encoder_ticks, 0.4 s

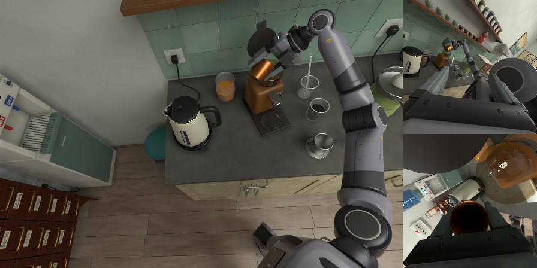R joints 65 69 -26 63 -76 96 52, 496 -509 299, 48 56 -68, -63 -32 -71, 67. L joints 71 36 -7 127 -65 70 36, 272 100 519, 6 -99 -9, -90 -9 43, 94. Torso joints 377. Camera 249 -74 866, 37 -22 -90, -73 -67 -14
2790,2833,1748,2763,1185,3143,2634,67,2850,2460,1966,3496,1303,2839,2453,94,377

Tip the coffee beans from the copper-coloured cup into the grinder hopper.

2763,2830,1770,2696,1249,3113,2761,57,2850,2460,1966,3496,1303,2839,2452,94,377
